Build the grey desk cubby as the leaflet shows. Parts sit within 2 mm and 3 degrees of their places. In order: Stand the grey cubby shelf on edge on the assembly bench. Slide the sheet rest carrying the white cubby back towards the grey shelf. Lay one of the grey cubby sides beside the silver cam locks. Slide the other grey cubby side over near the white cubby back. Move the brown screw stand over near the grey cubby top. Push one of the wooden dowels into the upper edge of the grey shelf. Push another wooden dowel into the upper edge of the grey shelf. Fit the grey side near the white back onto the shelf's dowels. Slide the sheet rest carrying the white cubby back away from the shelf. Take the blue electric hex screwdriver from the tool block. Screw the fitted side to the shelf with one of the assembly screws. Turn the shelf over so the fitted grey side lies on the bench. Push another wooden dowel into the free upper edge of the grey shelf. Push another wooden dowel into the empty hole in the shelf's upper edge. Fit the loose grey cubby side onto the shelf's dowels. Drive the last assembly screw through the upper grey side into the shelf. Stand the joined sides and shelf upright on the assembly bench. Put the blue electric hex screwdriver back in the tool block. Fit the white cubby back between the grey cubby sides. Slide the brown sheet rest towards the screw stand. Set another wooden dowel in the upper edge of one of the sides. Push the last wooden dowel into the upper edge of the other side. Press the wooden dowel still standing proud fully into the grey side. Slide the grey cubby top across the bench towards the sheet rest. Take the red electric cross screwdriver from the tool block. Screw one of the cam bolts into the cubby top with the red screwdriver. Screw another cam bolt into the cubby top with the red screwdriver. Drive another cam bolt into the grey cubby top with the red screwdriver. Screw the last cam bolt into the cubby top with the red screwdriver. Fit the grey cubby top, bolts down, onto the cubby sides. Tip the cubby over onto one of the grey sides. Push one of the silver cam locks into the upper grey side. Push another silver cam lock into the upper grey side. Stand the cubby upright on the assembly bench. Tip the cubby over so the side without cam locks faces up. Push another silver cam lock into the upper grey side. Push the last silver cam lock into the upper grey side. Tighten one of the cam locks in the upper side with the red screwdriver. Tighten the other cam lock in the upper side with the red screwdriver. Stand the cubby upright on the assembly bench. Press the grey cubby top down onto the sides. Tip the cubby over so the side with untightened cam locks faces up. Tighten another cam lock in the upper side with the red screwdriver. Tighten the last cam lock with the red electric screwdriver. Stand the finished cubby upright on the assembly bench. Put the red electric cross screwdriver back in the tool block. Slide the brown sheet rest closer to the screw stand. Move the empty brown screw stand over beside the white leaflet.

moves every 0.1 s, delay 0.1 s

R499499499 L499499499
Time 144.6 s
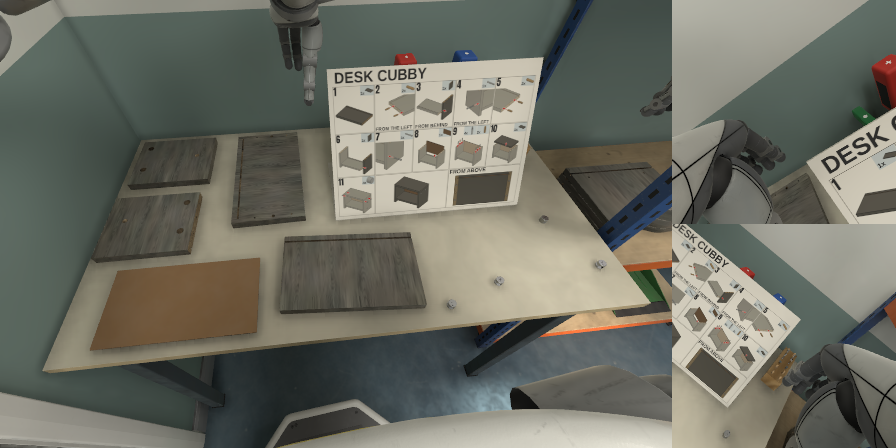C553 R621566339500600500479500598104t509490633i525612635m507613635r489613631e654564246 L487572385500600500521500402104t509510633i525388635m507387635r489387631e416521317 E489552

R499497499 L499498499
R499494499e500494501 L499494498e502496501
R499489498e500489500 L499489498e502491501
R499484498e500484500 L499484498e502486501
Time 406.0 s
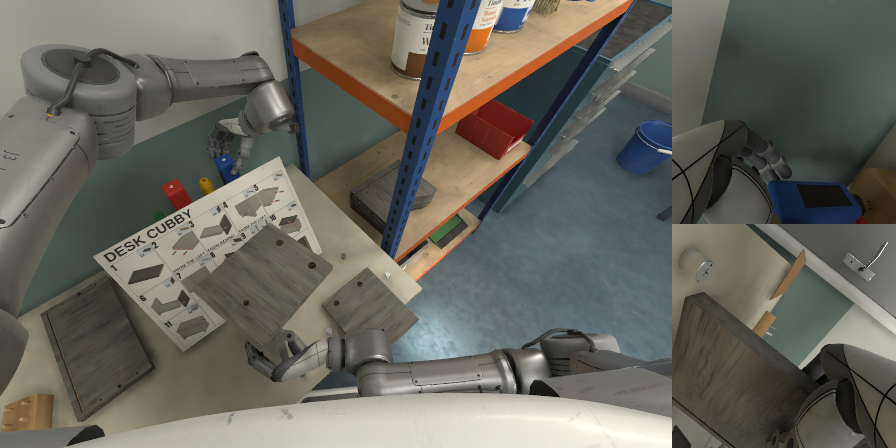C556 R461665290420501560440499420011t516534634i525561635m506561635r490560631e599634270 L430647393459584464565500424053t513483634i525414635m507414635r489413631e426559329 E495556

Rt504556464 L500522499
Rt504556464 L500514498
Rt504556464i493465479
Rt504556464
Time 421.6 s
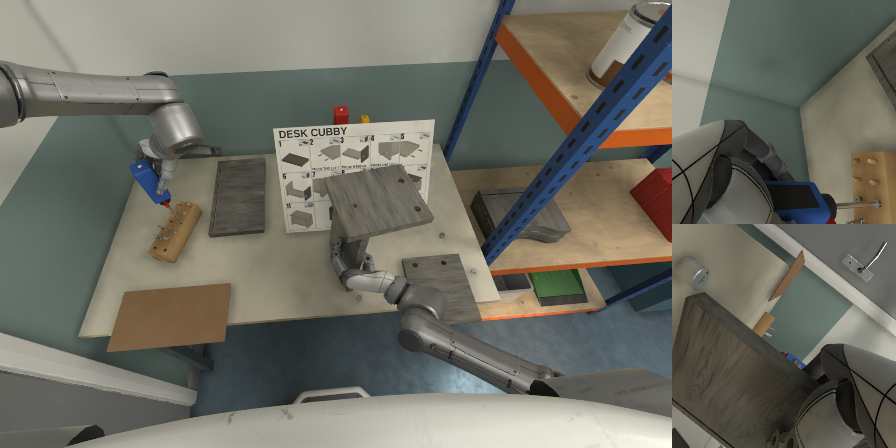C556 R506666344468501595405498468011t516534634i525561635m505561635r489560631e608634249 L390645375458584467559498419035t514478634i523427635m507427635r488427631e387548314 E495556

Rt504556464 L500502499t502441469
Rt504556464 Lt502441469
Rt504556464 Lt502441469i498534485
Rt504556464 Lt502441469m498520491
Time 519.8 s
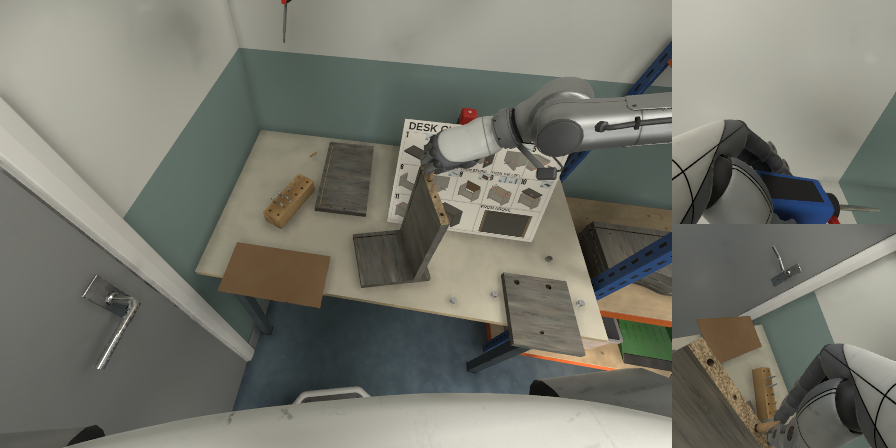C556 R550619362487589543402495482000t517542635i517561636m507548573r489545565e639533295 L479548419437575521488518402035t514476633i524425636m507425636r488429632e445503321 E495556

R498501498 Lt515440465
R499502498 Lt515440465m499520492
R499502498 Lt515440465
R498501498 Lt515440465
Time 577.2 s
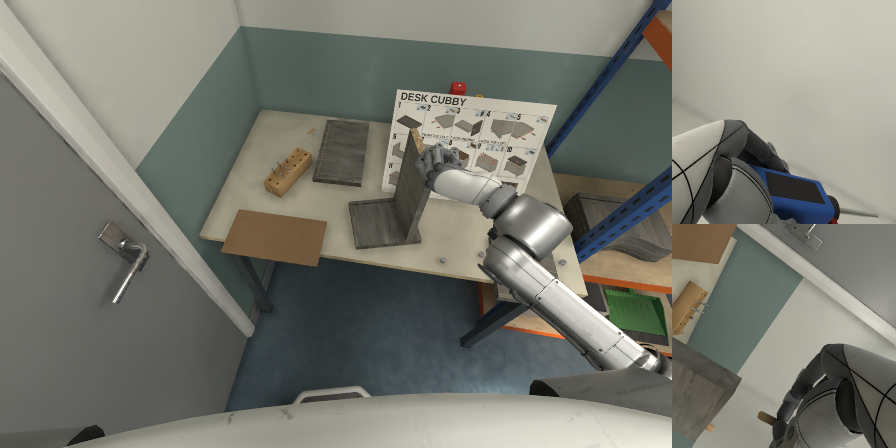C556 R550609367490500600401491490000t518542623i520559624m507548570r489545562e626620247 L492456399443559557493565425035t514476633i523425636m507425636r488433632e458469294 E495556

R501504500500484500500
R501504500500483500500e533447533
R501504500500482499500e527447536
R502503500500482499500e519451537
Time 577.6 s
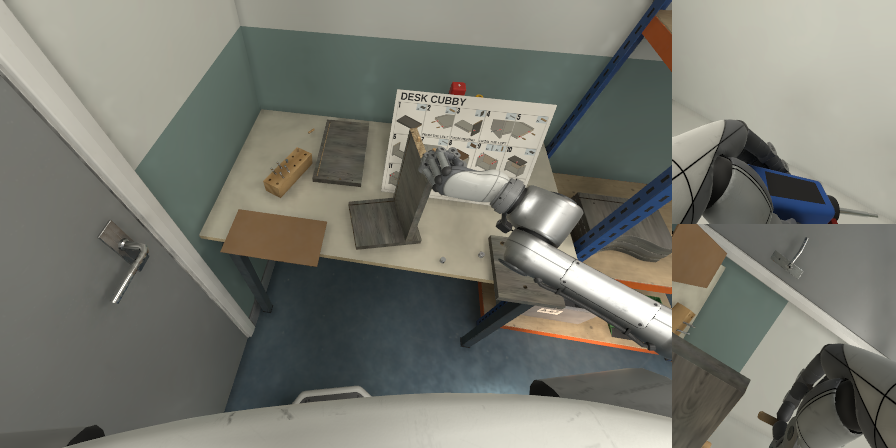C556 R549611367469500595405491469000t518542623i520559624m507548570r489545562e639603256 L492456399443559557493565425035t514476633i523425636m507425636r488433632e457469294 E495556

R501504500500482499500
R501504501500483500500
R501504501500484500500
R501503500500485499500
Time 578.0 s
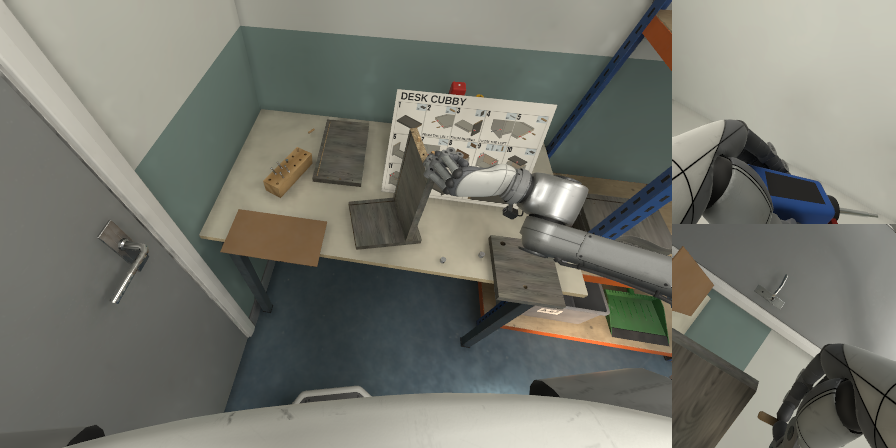C556 R549613367447499585415491447000t518542623i520559624m507548570r489545562e644586270 L492456399443559557493566425035t514476633i523425636m507425636r488433632e457469294 E495556

R500502500500487499500
R499501500500490499500
R498501499500493500500
hold
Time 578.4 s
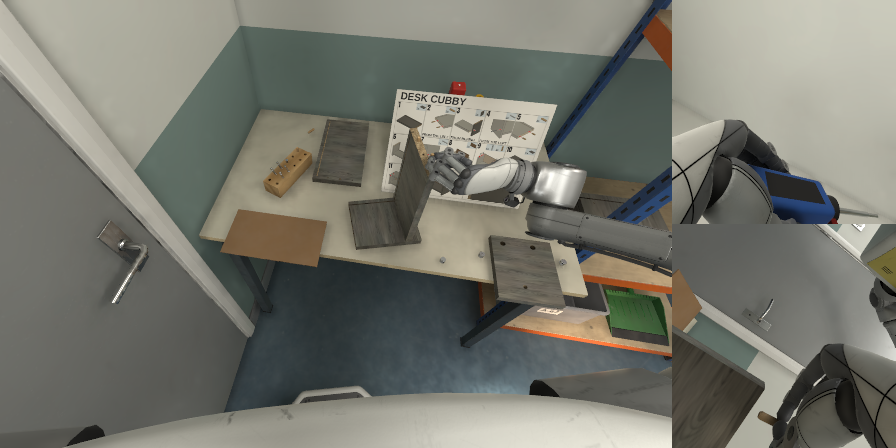C556 R549614367433499574426492433000t518542623i520559624m507548570r489545562e643581278 L492456399443559557493565425035t514476633i523425636m507425636r488433632e457469294 E495556

hold
hold
R501501497
R502503496
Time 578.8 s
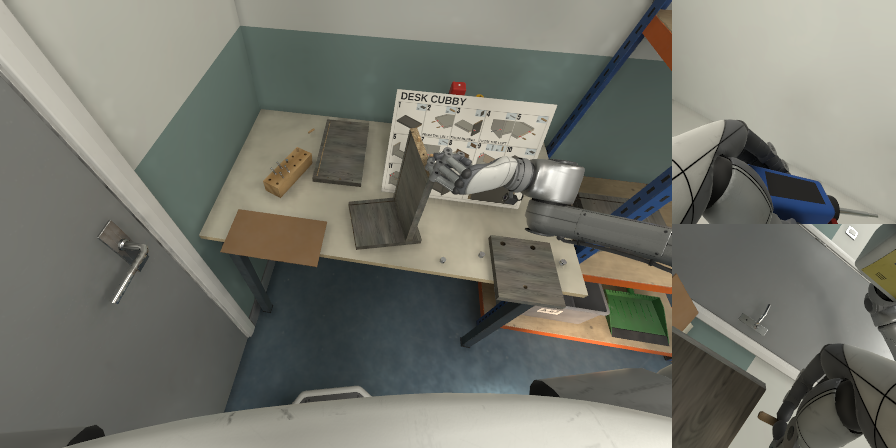C556 R549614367430499572429492431000t518542623i520559624m507548570r489545562e642581280 L492456399443559557493565425035t514476633i523425636m507425636r488433632e457469294 E495556

R501503497
R499502498
R499501499
hold
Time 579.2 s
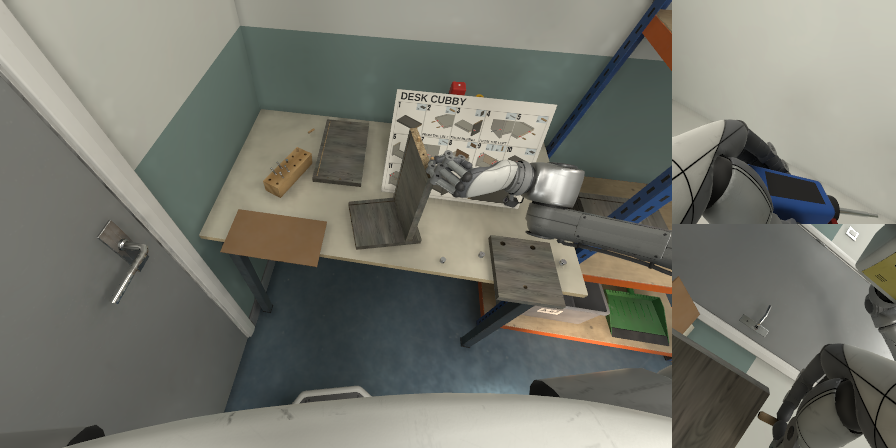C556 R550616367430499572428492431000t518542623i520559624m507548570r489545562e642582279 L492456399443559557493565425035t514476633i523425636m507425636r488433632e457469294 E495556

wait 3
R498500498
hold
R499501498t501506497i500496498r500501500
R499501498
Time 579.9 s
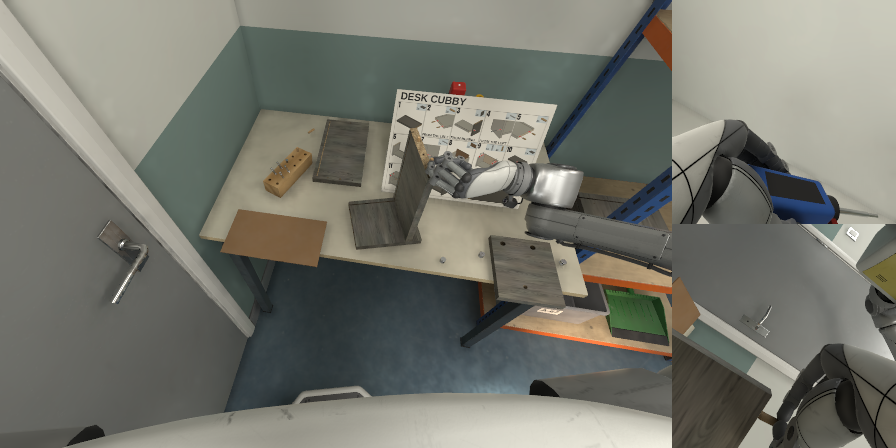C556 R550616367430499572428492431000t518542623i520559624m507548570r489545562e642582279 L492456399443559557493565425035t514476633i523425636m507425636r488433632e457469294 E495556

R499502498e499499503
R499502498
R499501499t500503500i501496498
Rt500502500
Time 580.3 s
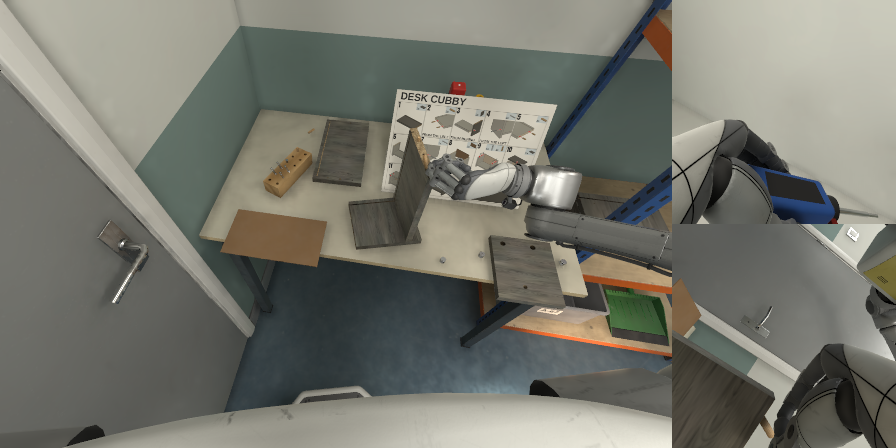C556 R550618367430499572428492431000t519545621i519558624m507548569r489546562e642582280 L492456399443559557493565425035t514476633i523425636m507425636r488433632e457469294 E495556

hold
Rt500503499i501496498
Rt500503499
Rt500503499
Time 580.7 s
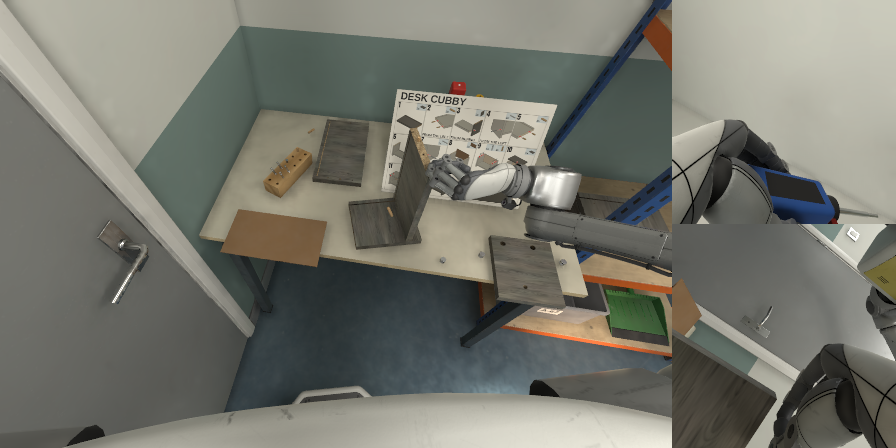C556 R550618367430499572428492431000t519545622i520558623m507548569r489546562e642582280 L492456399443559557493565425035t514476633i523425636m507425636r488433632e457469294 E495556

Rt500501500i500498499
Rm500500502r500499502
Rm500500503
Ri500497499r500499503
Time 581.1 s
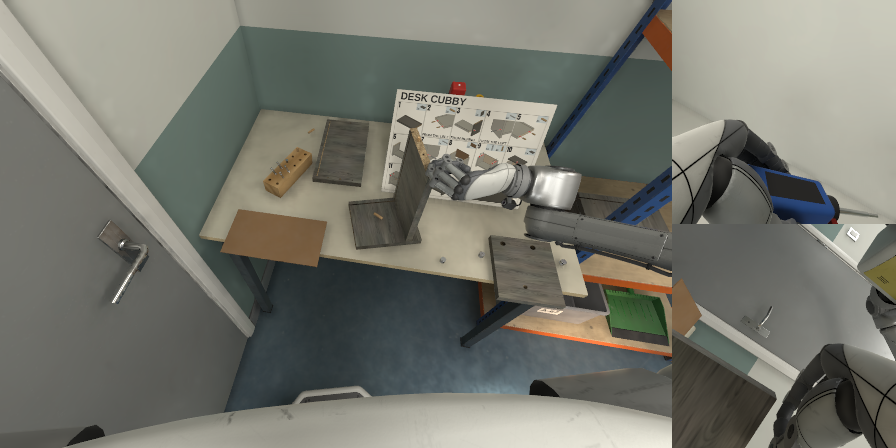C556 R550618367430499572428492431000t519545622i520558624m507548570r489546562e642582280 L492456399443559557493565425035t514476633i523425636m507425636r488433632e457469294 E495556

Rm500500502
hold
hold
R501484494501498499500m500500501
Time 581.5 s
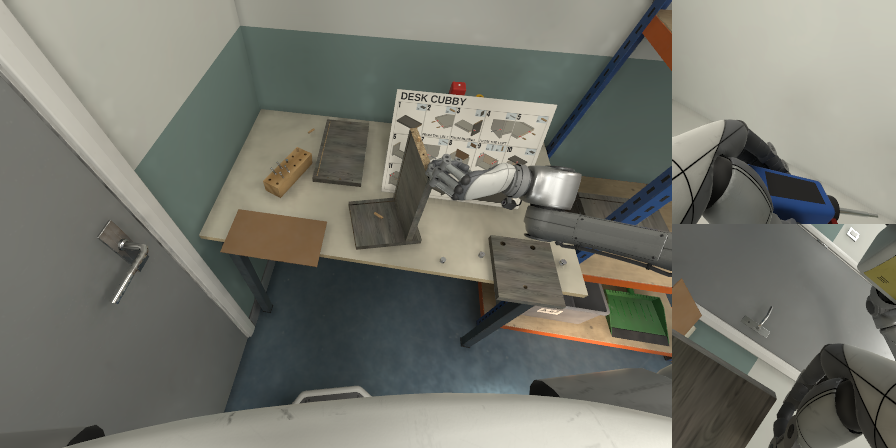C556 R550618367430499572428492431000t519545622i519558624m507547573r489545565e642582280 L492456399443559557493565425035t514476633i523425636m507425636r488433632e457469294 E495556

R502471490503496497500t499497500i500502499m500500502r500499502
R497471490506492494500t498491501i499508500m500498504r500499505
R489481492508489492500t498489500i499510500m500498505r500499506
R484487495510487491500
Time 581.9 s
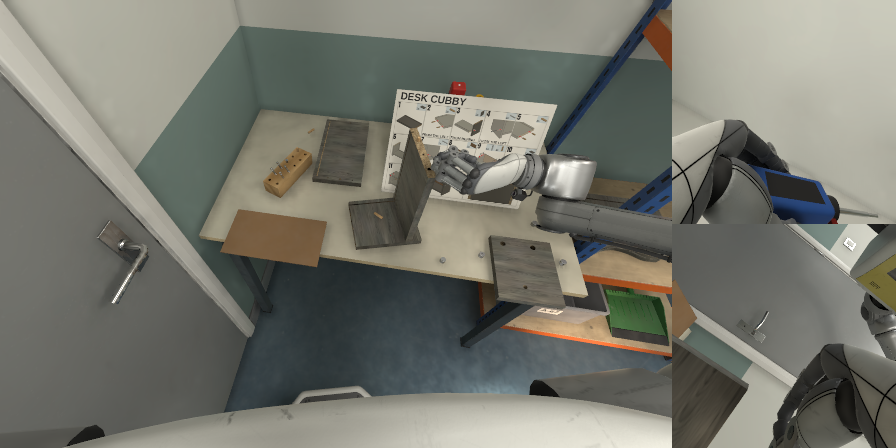C556 R550610364427500568432497427000t518542622i519560623m507547575r489544567e644575280 L492456399443559557493565425035t514476633i523425636m507425636r488433632e457469294 E495556

R483489496510486490500m500500502
R483490497510486490500m500501502
R483490496510486490500
R483489495510486490500
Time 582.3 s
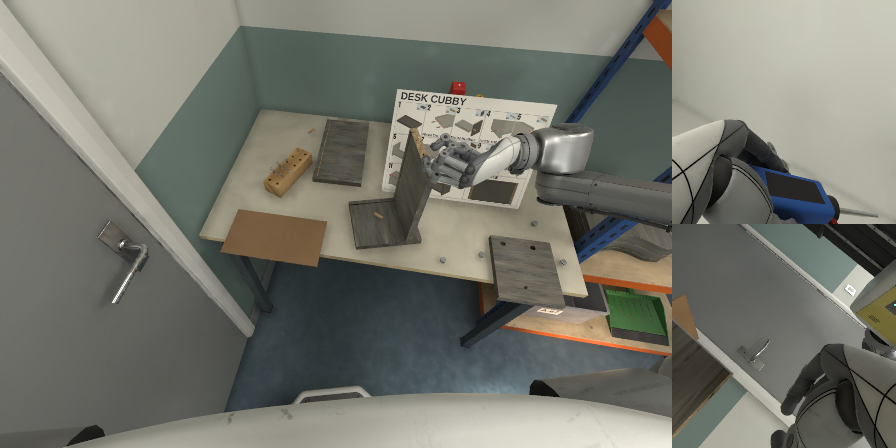C556 R543606362415502553448517416007t517533622i518568624m507546579r489544571e642570287 L492456399443559557493565425035t514476633i523425636m507425636r488433632e457469294 E495556

R483489495510486490500m500501501
R483489496509486490500
R483489496509486490500
R483490496509486490500
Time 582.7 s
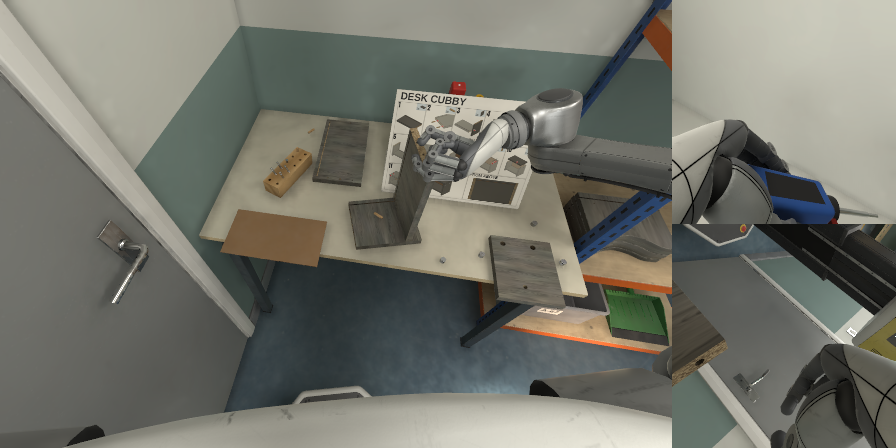C556 R536602360407507536469535412008t517533622i518568624m507547580r489544571e638565296 L492456399443559557493566425035t514476633i523425636m507425636r488433632e457469294 E495556

R482491497510486490500
R482494497510486490500
R482498497509486490500
R483503498508486490500e478491527
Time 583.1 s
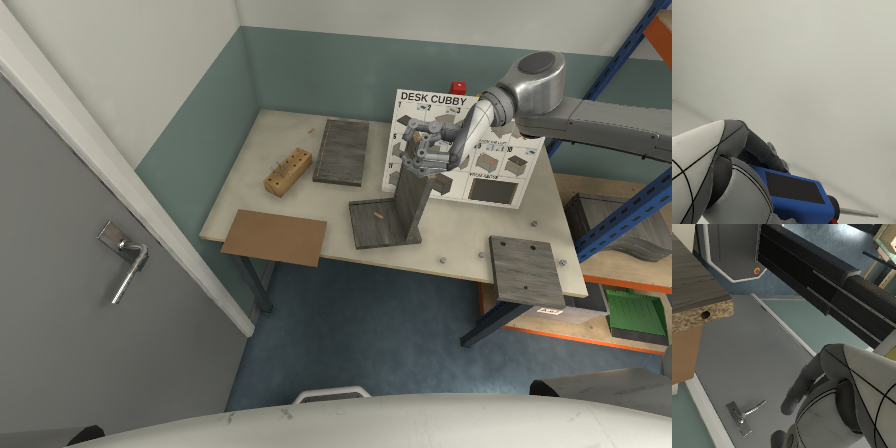C556 R530599358403516519492550414008t517533622i518568624m507547580r489544571e633560305 L492456399443559557493565425035t514476633i523425636m507425636r488433632e457469294 E495556

R483507499508485491500e476493527
R483512500508485491500
R483515501508485490500
R483516501508485490500
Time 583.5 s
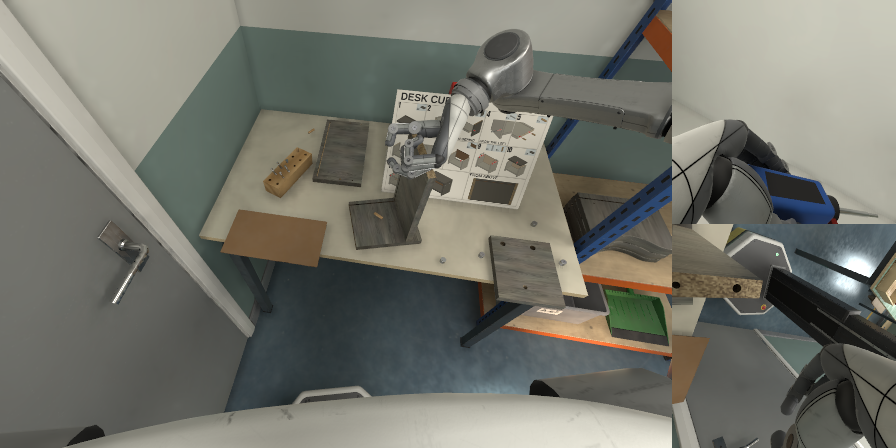C556 R523603357404528501516559421008t517533622i518568624m507547580r489544571e624557315 L492457399443559557493565425035t514476633i523425636m507425636r488433632e457469294 E495556

R483516501508485490500
R483516500508485490500
R483516500508485490500
R483516500508485490500
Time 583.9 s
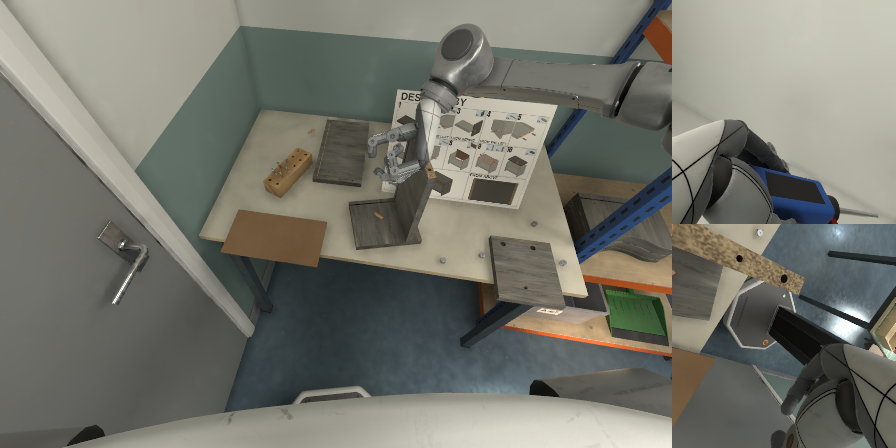C556 R517611358410541484541564435008t517533622i518568624m507547580r489544571e612556324 L492457399443559557493565425035t514476633i523425636m507425636r488433632e457469293 E495556

R482516500508485490500
R482516500508486490500
R482516500508486490500
R482516500508485490500
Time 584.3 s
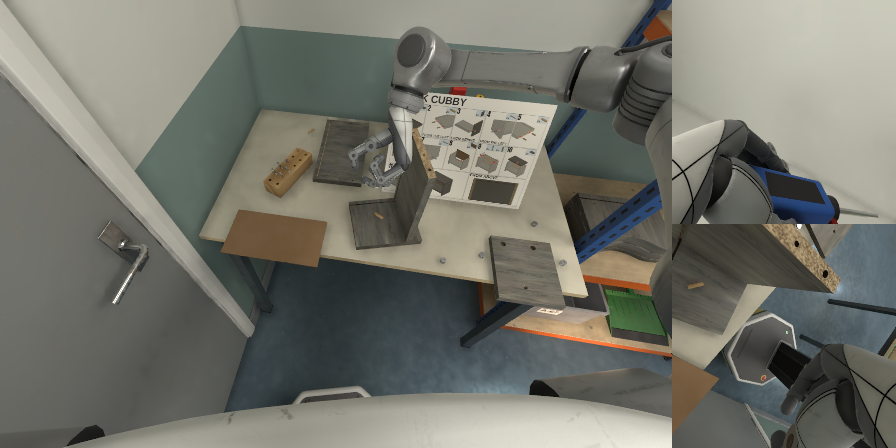C556 R511619358421555471561563453008t517533622i518568624m507547580r489544571e599555332 L492457399443559557493565425035t514476633i523425636m507425636r488433632e457469293 E495556

R482516500508485490500
R484517500508485490500
R486518501508485491500
R491519504508485491500
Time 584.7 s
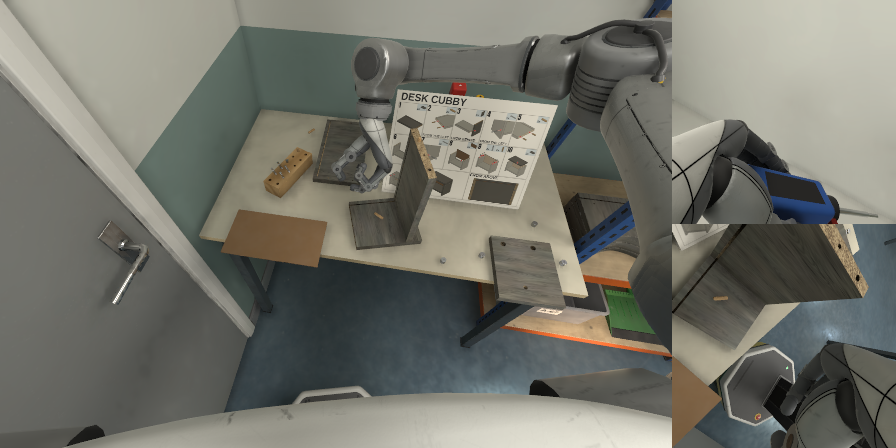C556 R505627358437568462578558475008t517533622i518568624m507547580r489544571e585554338 L493457399443559557493565425035t514476633i523425636m507425636r488433632e458469293 E495556

R496521507509485491500
R503523510510486491500
R508525512510486492500
R511526513510485492500
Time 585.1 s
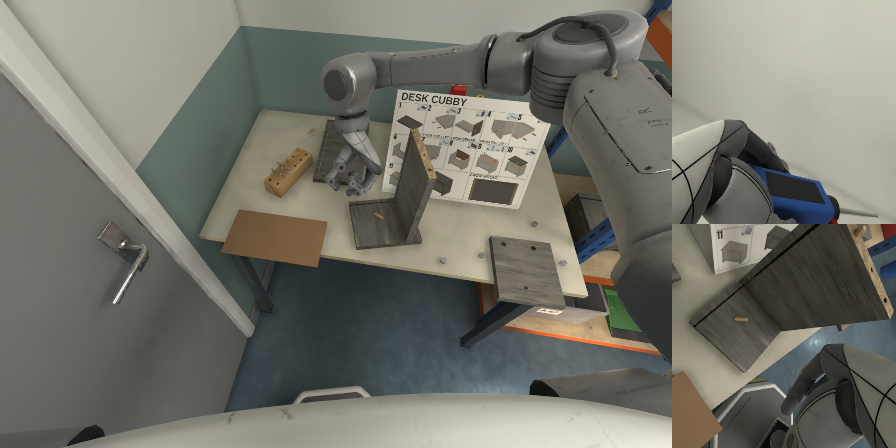C556 R504636361455579459587549499008t517533622i518568624m507547580r489544571e574553340 L493457399443559557493565425035t514476633i523425636m507425636r488433632e458469293 E495556

R513526514510485492500
R513526514510485492500
R513527515510485492500
R514527515510485492500
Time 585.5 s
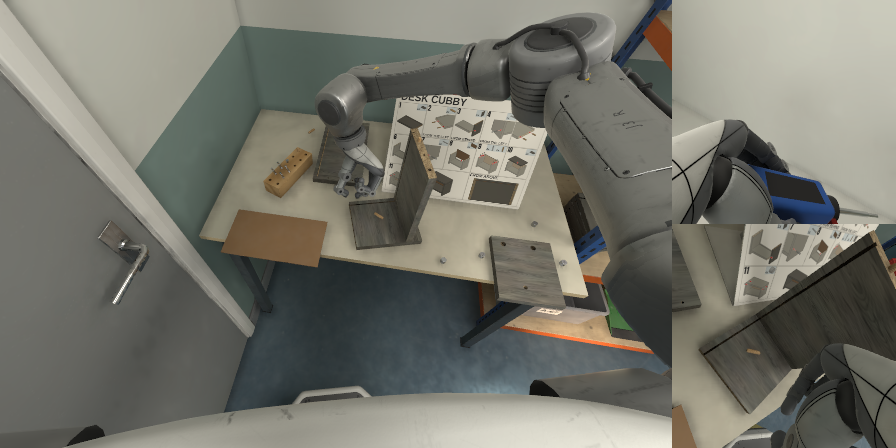C556 R510648368472588462589538524008t517533622i518568624m507547580r489544571e568555341 L493457399443559557493565425035t514476633i523425636m507425636r488433632e458469293 E495556

R514527514511485493500
R514526514511485493500
R513527513510485492500e483509500
R514527513510485492500
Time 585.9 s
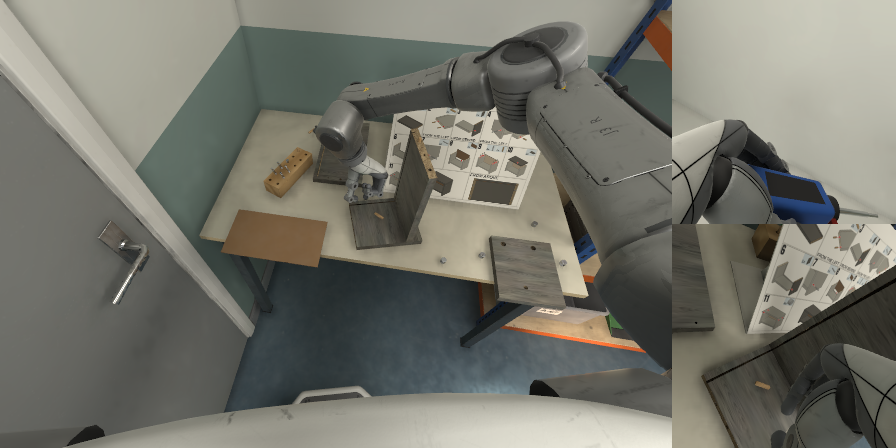C556 R516660375489595471584524548008t517533622i518568624m507547580r489544571e563558341 L493457399443559557493565425035t514476633i523425636m507425636r488433632e458469293 E495556

R513527513510485493500 Lt514441465m498523491
R513525512509487493500
R511522510508488494500
R509517508507491495500 Lm500521492
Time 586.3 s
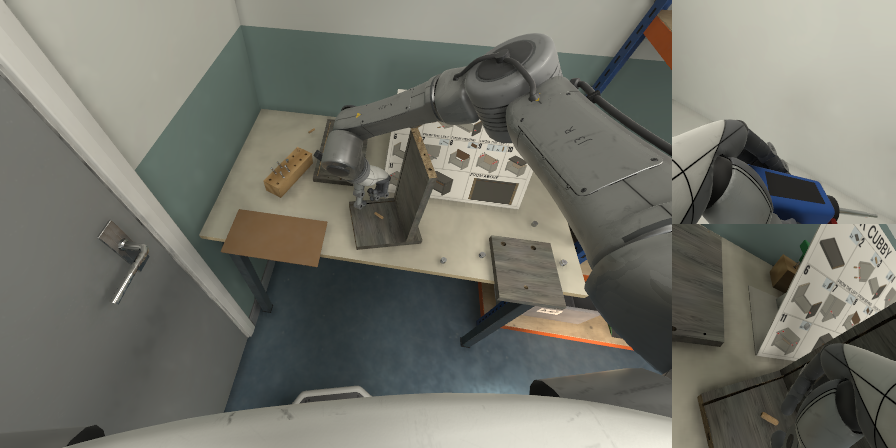C556 R523671381504598482574509567008t517533622i518568624m507547580r489544571e558561341 L493456399443559557493565425035t514476633i523425636m506425636r488433631e458469293 E495556

R506512505505493497500
R503506502503496498500
hold
R500499498501500500500
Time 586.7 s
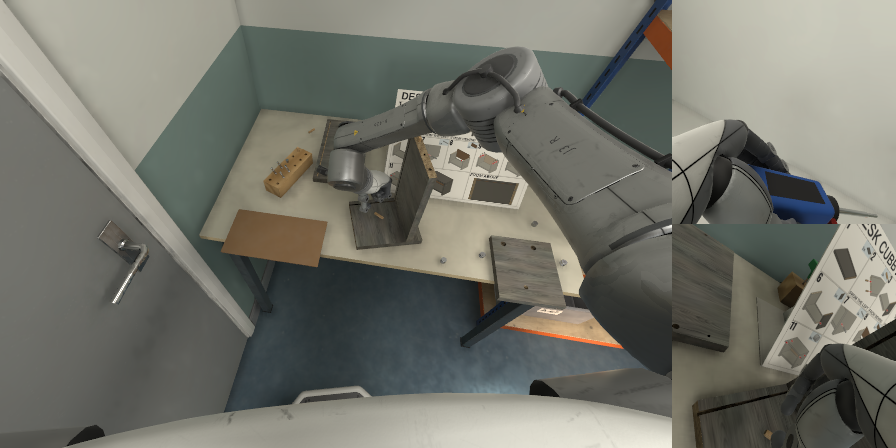C556 R526677385511599490567501574008t517533622i518568624m507547580r489544571e556565340 L493456399443559557493565425035t514476633i523425636m506425636r488433632e458469293 E495556

hold
hold
hold
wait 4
R505507497499499499500
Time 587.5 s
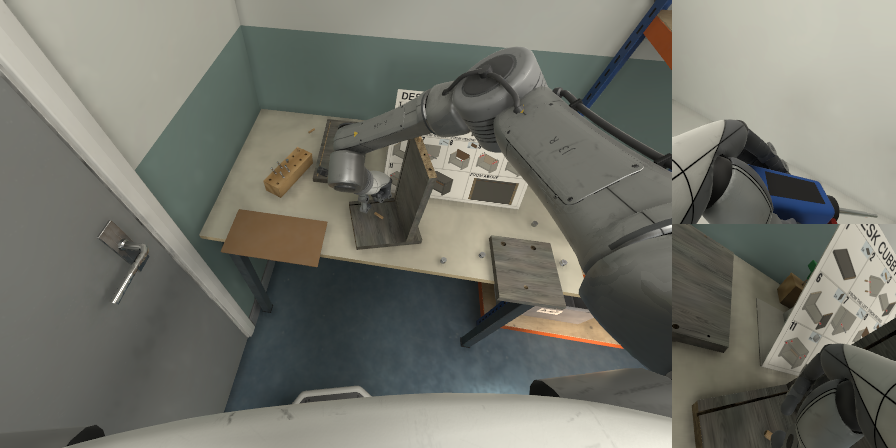C556 R526677385511599490567500574008t517533622i518568624m507547580r489544571e556565340 L493456399443559557493565425035t514476633i523425636m506425636r488433632e458469293 E495556

R510515496498498498500
R511517495498498497500
R509514496499498498500
R504510497499499499500
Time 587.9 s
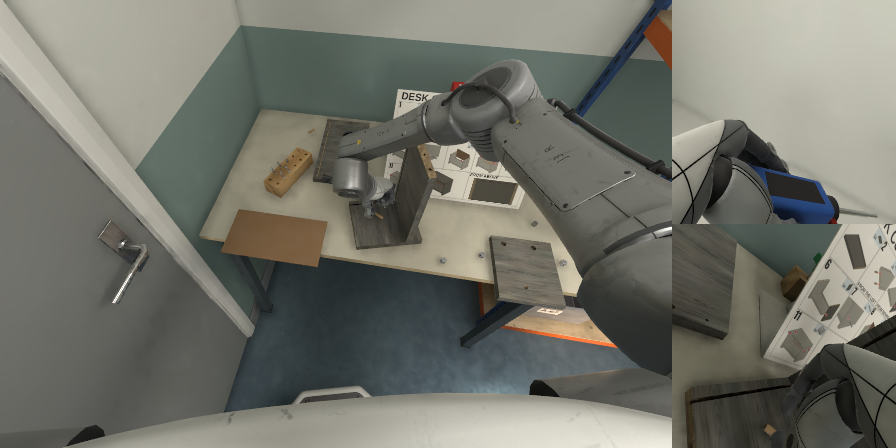C556 R530683383514598488565500576008t517533622i518568624m507547580r489544571e556568339 L493456399443559557493565425035t514476633i523425636m506425636r488433632e458469293 E495556

R502508498
R500507498
R500506499
hold
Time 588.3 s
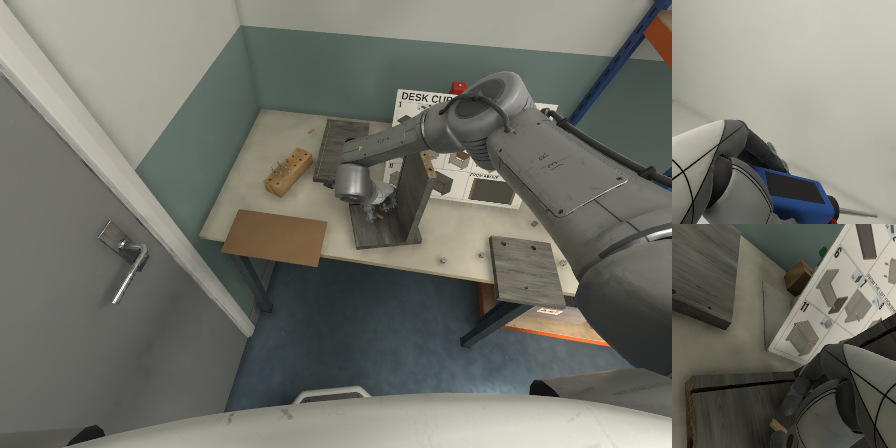C556 R531687383514598487565501576008t517533622i518568624m507547580r489544571e556572338 L493456399443559557493565425035t514476633i523425636m506425636r488433632e458469293 E495556

hold
hold
hold
R499499498
hold
hold
R500499499
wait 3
Rt500503500i500496500
Rt501504500i501495500
